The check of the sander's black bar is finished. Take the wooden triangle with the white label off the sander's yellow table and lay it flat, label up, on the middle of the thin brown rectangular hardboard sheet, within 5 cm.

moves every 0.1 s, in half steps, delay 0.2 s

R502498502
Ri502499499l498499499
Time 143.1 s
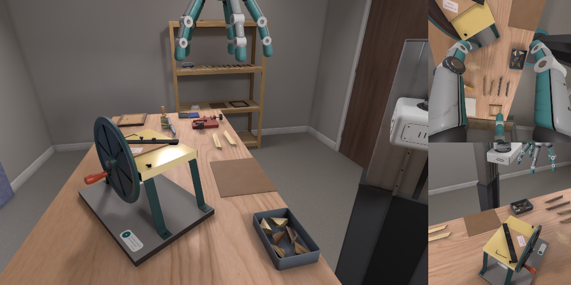C524 R502508372500600500582500442158t500410647i585472647m553573647r447573647l415472647e603437382

Ri510497495l490497495
Ri519494489l481494489
Ri518494489l482494489
Ri516495489l484495489
Ri512496491l488496491
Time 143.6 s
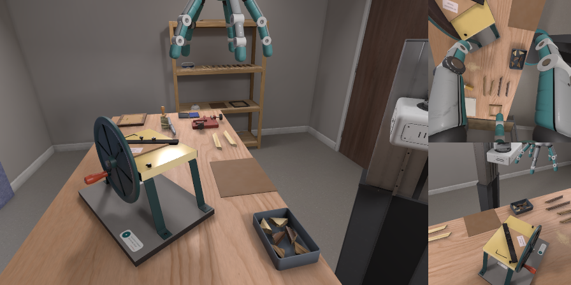C524 R502508372500600500582500442158t500410647i598468640m553573647r447573647l402468640e603437382

hold
hold
R502500500500502500500
R498504500500508502500t500504500m498497500r502497500
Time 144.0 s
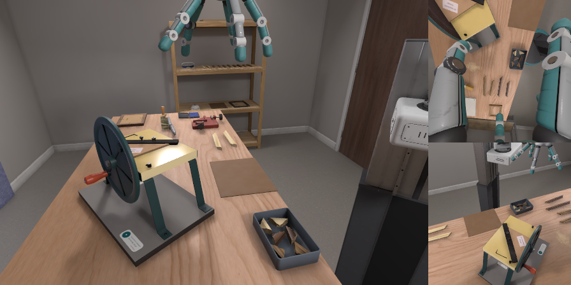C524 R502508372500600500582500442158t500410647i612463630m553573647r447573647l388463630e603437382

R492508502501518504500t500507500m496494500r504494500
R483516505502532508500t500510500m494492500r506492500
R475524507502544510500t500510500m494492500r506492500
R469528510502552512500t500509500m494492500r506492500
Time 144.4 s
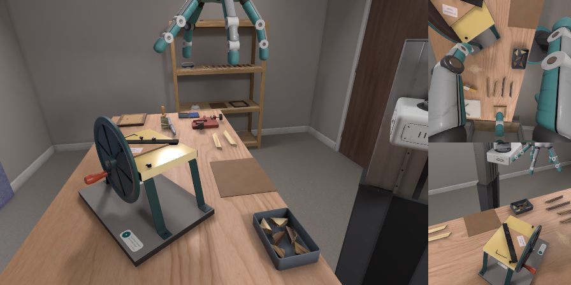C524 R501509372499600500578501437156t500414647i613463629m551570647r449570647l387463629e603437382

R465528511503556514500t500507500m494491500r506491500
R463528511501558514500t500505500m494491500r506491500
R464526513499558515500t500505500m494491500r506491500
R463526518497556517500t500506500m493491500r507491500
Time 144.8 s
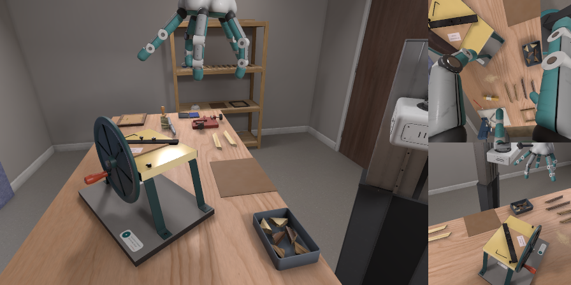C524 R493516374491599504544508411128t500427647i613463629m542558647r458558647l387463629e600439381

R463524519495556517500t500507500m493491500r507491500
R463524521493556518500t500508500m493491500r507491500
R462522524493556518500t500508500m493491500r507491500
R463520528492556520500t500508500m493491500r507491500
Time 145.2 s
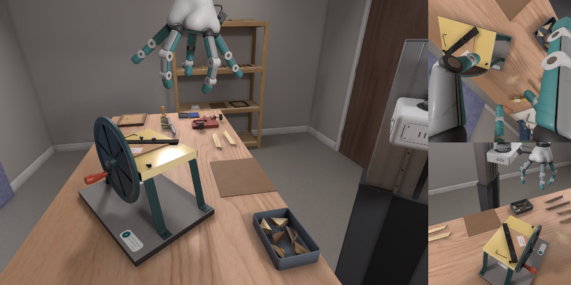C524 R485521377483598507508509401109t500433647i613463629m535549647r465549647l387463629e596441381

R463520528490556520500t500508500m497496500r503496500
R465520529489554518500t500509500m497496500r503496500
R467518531487554519500t500510500
R468516535486554521500t500501499m499498499r501498499
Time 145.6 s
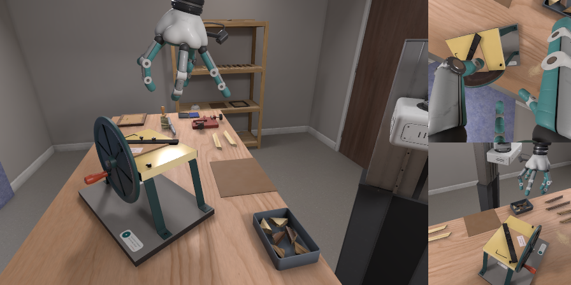C524 R476526383473596510466500406086t500443647i613463629m528539647r472539647l387463629e592443382

R470516536486554521500t500508498i499501501m495493498r505493498l501501501
R472516536485554519500t500502500i500500499m500499500r500499500l500500499
R472516536483552520500t500504500i500500499l500500499
R475516540482552522500t500501501r498503501
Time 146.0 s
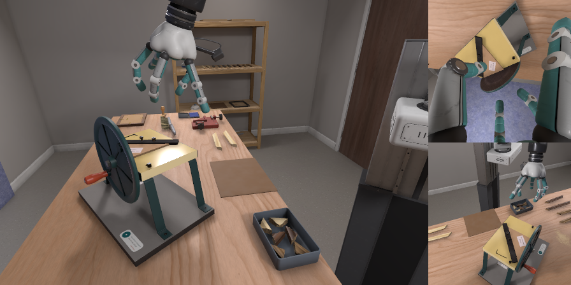C524 R467531391464592514429483431073t500452646i612464630m525535646r475535646l388464630e589446384

R479518541480552522500
R481516540480552520500i500500501l500500501
R483516540478550521500m500501500
R483520540478550521500i500500501l500500501
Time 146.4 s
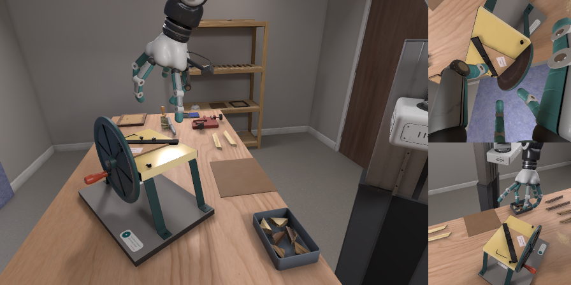C524 R461535399456588517413463467074t500454647i612464629m527536647r473537647l388464629e586448386

R488522541476550521500
R489522539476550521500
R491524538474548521500i501500499l499500499
R491526538472548522500
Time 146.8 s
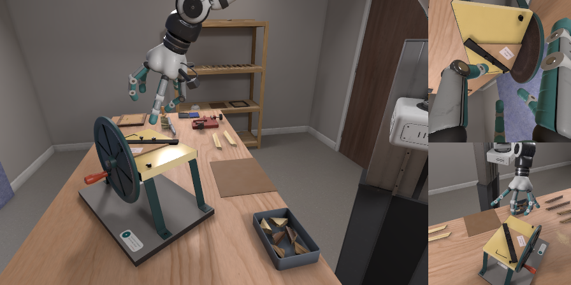C524 R457540408450585519415448508075t500454647i612464630m526537647r473537647l388464630e584450389

R493528536472548522500
R496532533471546520500i502499498l498499498
R498534529469544520500
R497536525471542518500
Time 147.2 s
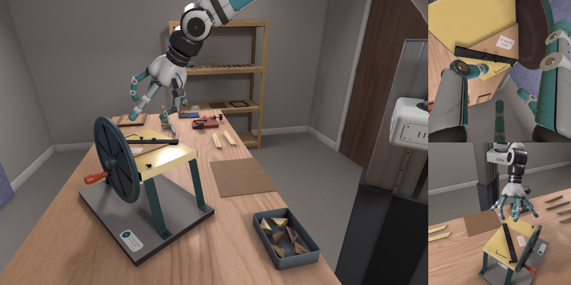C524 R454546416445581521434442547075t500454647i611464631m526537647r473537647l389464631e581452392

R496536519474534515500i500500499l500500499
R492534510485520507500
R490528502
R491514498
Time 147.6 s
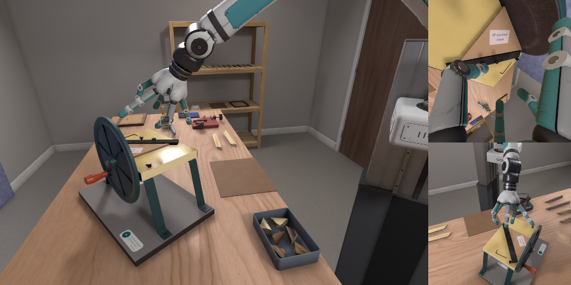C524 R453554421441578521457448574075t500454647i612464630m526537647r473537647l388464630e578455395

Ri500500501l500500501
hold
Ri500500501l500500501
hold
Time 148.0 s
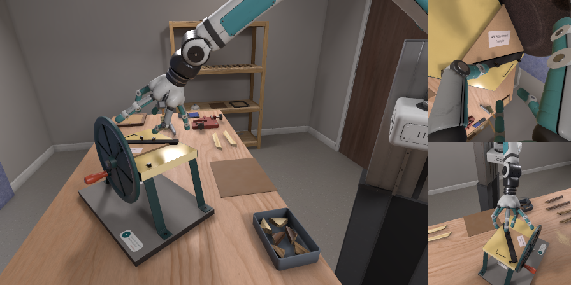C524 R451557421442578521458448575075t500454647i613463629m526537647r473537647l387463629e576458395

hold
R504496501i501500499l499500499
R506496501
hold
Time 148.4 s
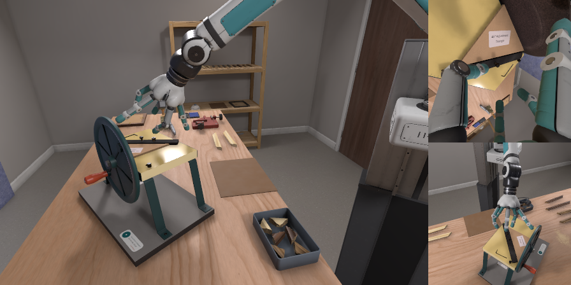C524 R451557421441578521458448574075t500454647i612464630m526537647r473537647l388464630e576458395

R504496499i502499498
Rl498499498
hold
R504506501i501500499
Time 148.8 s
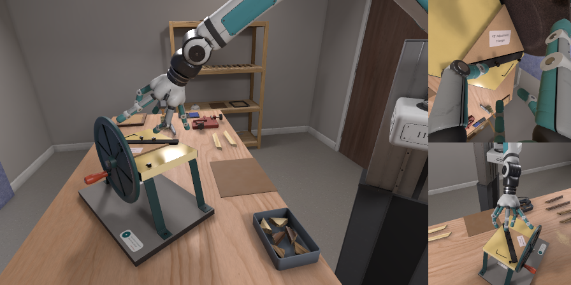C524 R451557421442578521458448574075t500454647i612464630m526537647r473537647l389464631e576458395

R505520505
R505530507
R504534507
R503528506
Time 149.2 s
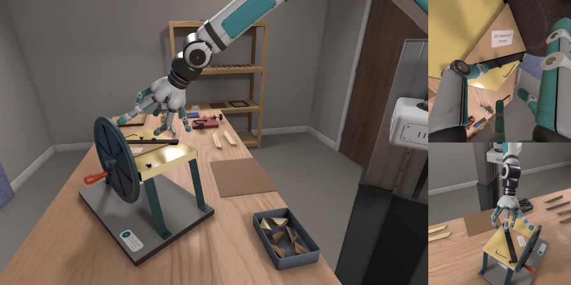C524 R452560421441578521458448574075t500454647i612464630m526537647r473537647l387463629e575458395

R503518506
R504510507i502499498
R502504510
R502502508
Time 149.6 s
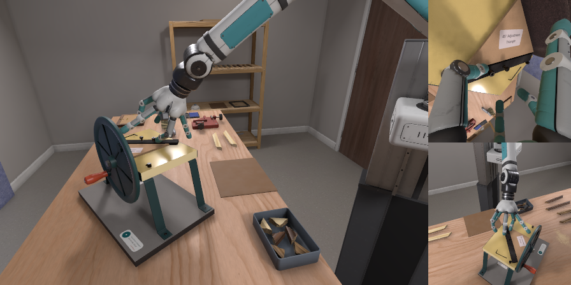C524 R452566423442578521458448574075t500454647i612464631m526537647r473537647l387463629e573461396

R503504504i500500499
R504506501
R508504498t500502500
R511502496t500501500
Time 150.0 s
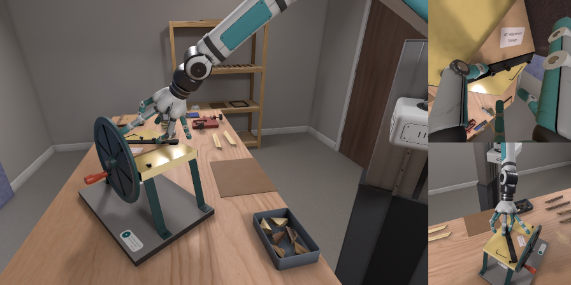C524 R451567423441578521458449575075t500454647i612464630m526537647r473537647l387463629e573462397

R515502491i500500501
R518500486
R519498482t500498500i500500501
R517498482t500497500
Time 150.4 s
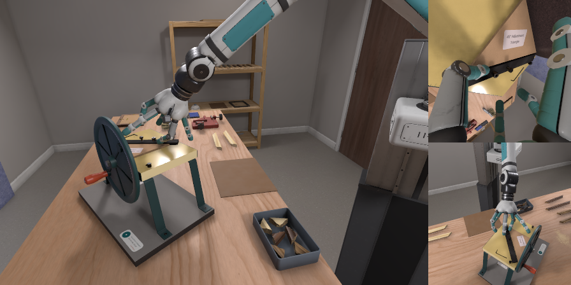C524 R453567422441578521458449575073t500457646i613463629m526537647r473537647l387463629e573461396

R517498482
R512496487500496500500t500496501i501500499
R504494497500488500500t500496501
R495494507500480498500t500496501
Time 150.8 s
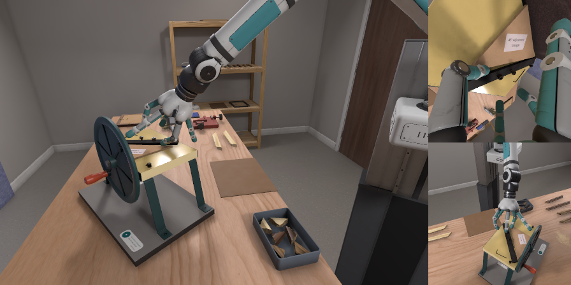C524 R456567419441578521457448574073t500457646i612464630m526537647r473537647l387463629e575459395

R494494509500478498500i502499498
R493496507500478498500
R494498509500476498500
R493500507500474498500t500501500i500500499
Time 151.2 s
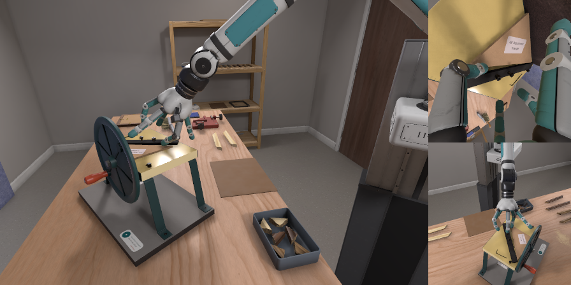C524 R455566419440579512447449568076t500453647i612464630m526537647r473537647l387463629e575459397

R493504504500470498500t500502500
R492508500500466498500
R497508494500466498500i504499497
R504502487500468498500i504499496
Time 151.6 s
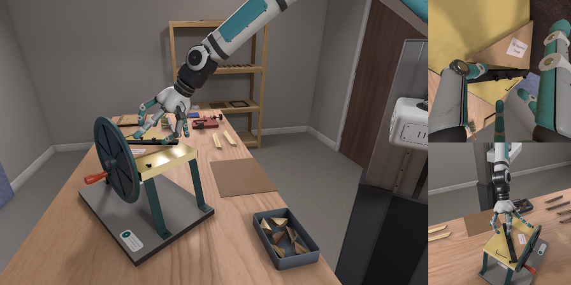C524 R453568420441580500433451556075t500454647i610464632m526537647r473537647l387463629e574461400

R514500479504476499500
R523498473510482500500i501500499
R528496468513486502500
R530496464511488502500t500498500
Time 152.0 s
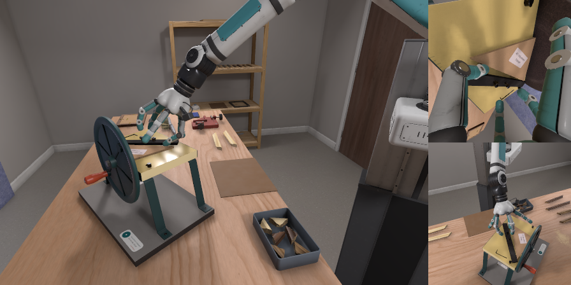C524 R454569417443581490423451540074t500456647i613464629m526537647r473537647l387463629e573463403

R533496461511488502500
R533496461511486502500
R533496459511486502500
R529496462511488502500
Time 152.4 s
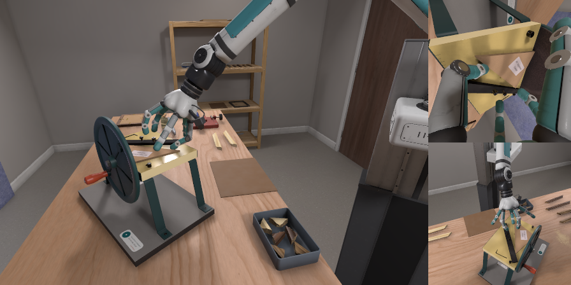C524 R460568409442581491420446528074t500455646i613464629m526537647r473537647l387463629e577458399

R526496464511488502500
R522496469509490502500t500499500
R515496481505494503500
hold
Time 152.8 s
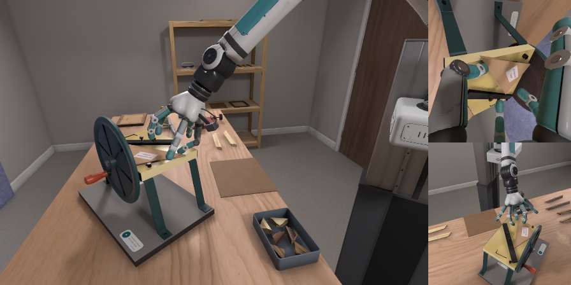C524 R465568402442581492419444517075t500455646i613464629m526537647r473537647l387463629e581453395

hold
R502498500500500500500
hold
R502498500
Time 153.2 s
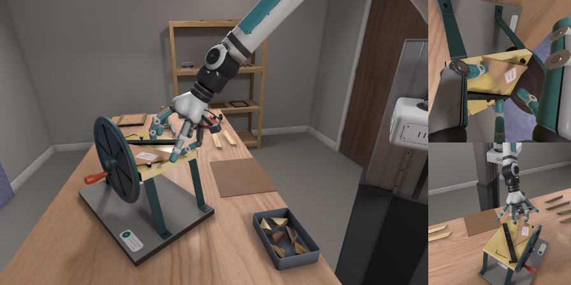C524 R467567400441581492419442514075t500454646i613464629m526537647r473537647l387463629e582452394

R504496499
R510490500507502505500t500500501
R516486499514504508500
R526484495516506509500t500501500
R529488494516506511500t500502500m499498500r501498500
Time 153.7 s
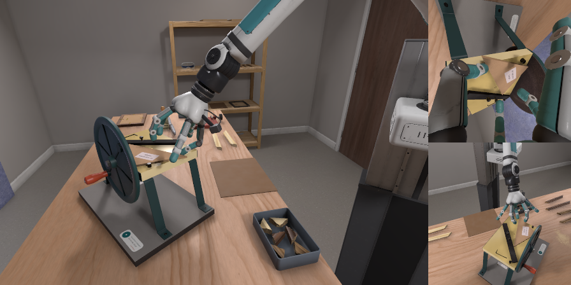C524 R467567400441580493419442513075t500454646i613464629m526537647r473537647l387463629e582451393

R526496495514504509500t500504499m499498499r502498499l501500500
R519504494509500506500t500508498i496501503m496494498r504494498l502501502
R515506495505500505500t500503499i500499500m499498499r501498499l500501500
R516508497505500507500t500500501i501499499m500500501r500500501l498499498
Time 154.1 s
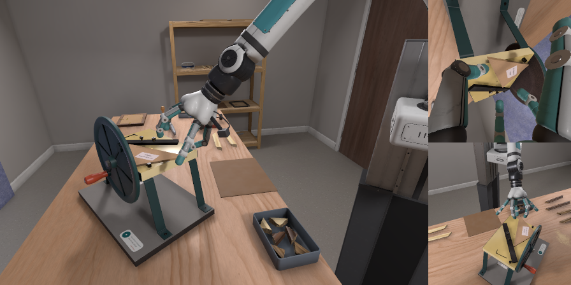C524 R472565399435576505425435509072t500456647i613464629m526536647r474536647l387463629e587447390

R518514497506500509500t500499501m501501501r499501501
R517520495504498511500t500505499i498501501m498497500r502497500l499499499
R511524494505498515500t500503500i500500499m498498500r502498500l498499498
R507522493503496516500t500504500m497496500r503496500l498500498
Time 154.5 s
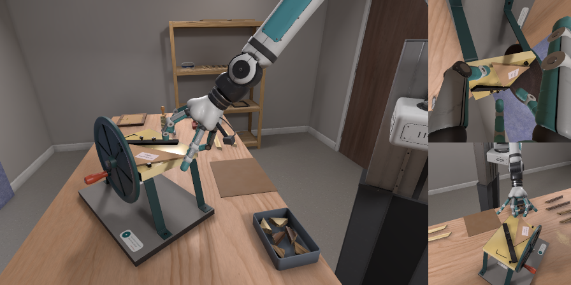C524 R475567398431572509428431505068t500459647i613463629m525534646r475534646l389464631e587447389

R500516490499494516500t500503501
R496512489495494517500t500504500i504499496m497496500r503496500
R494508489495496515500t500504500m497496500r503496500
R492502489496496511500t500504500
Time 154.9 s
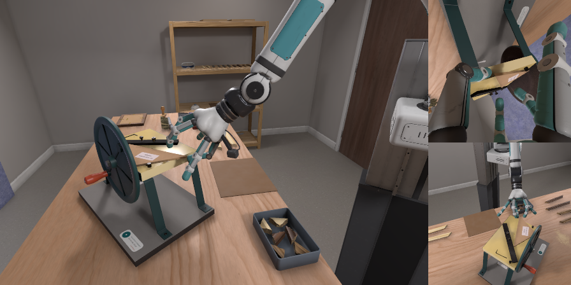C524 R476571397425565508435424502060t500463646i609464633m523531646r477531646l388464630e584449388

R496494493499496506500t500504500m497496500r503496500
R502486498t500502500m499499500r501499500
R502480500t500506497i502499498m497495498r503495498l499499499
R498478500t500510496i499500501m495493497r505493497l503501502
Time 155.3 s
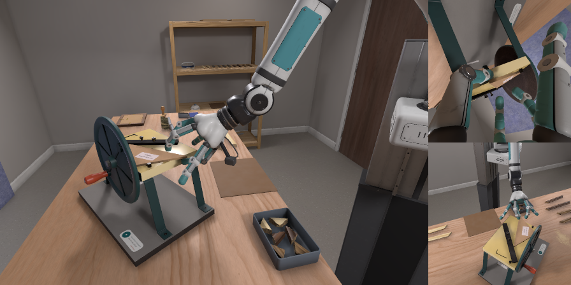C524 R474572394418558504442418502049t500468647i609465633m519527646r481527646l390464632e582451389

R492480502t500513495i496501503m493490496r507490496l505502504
R486482501t500507497i494502505m496494497r504494497l506502505
R480484502498498500500t500506498i494502505m496495498r504495498l506502505
R478482500498494500500t500502500i494502505m498498500r502498500l506502505
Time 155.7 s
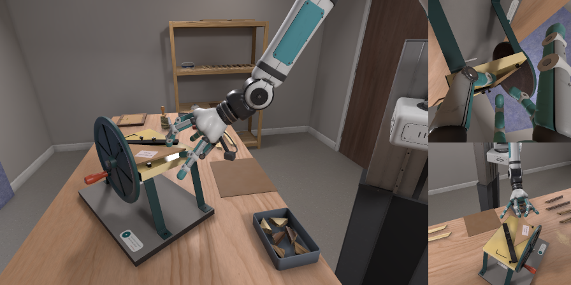C524 R473569394418557504443418502035t500476644i607465634m516522644r484521644l392465633e583450389

R474482501500488500500t500504499i496501503m498497499r502497499l506502504
R467480500500482502500t500502500i497501502m499498500r501498500l505501503
R467484500500480500500t500504499m498497499r502497499l503501502
R471488500500478500500t500501500m499499500r501499500l505501503
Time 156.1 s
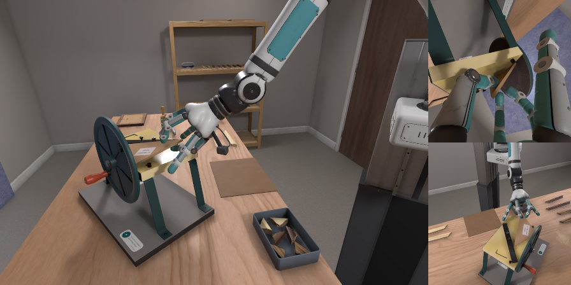C524 R468566394418557501443418501021t500483642i601467639m511516642r489516642l398467639e583450390

R476492501500480500500t500503499i499500500m498497499r502497499
R484496501500482500500t500504499i499501501m498497499r502497499l502501501
R492498500500484500500i498501501m498497499r502497499l501500500
R498498500500490500500t500503499i498501501m498497499r502497499l501500500
